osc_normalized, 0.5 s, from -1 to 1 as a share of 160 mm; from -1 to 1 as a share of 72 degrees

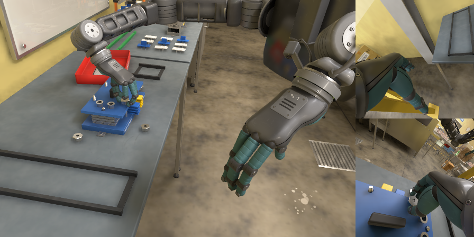R 517 -287 86, -1 2 -100, -56 83 2, 26, tips 15 26 124, 24 67 126, 6 67 125, -10 40 66. L 497 235 229, 0 0 -100, -100 0 0, 96, tips 15 12 123, 21 -106 124, 4 -106 125, -12 -107 122. Base. Camera 792 433 533, -46 -69 -56, -85 53 5

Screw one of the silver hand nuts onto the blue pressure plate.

[-0.002, 0.001, 0.000, -0.005, 0.000, -0.087, 0.85, 0.010, 0.119, -0.040, -0.008, -0.067, -0.022, -0.003, -0.057, -0.025, 0.000, 0.000, -0.015, 0.000, 0.000, 0.000, 0.000, 0.000, 0.000, -1.00, 0.000, 0.000, 0.000, 0.000, 0.000, 0.000, 0.000, 0.000, 0.000, 0.000, 0.000, 0.000, 0.000, 0.000, 0.000]
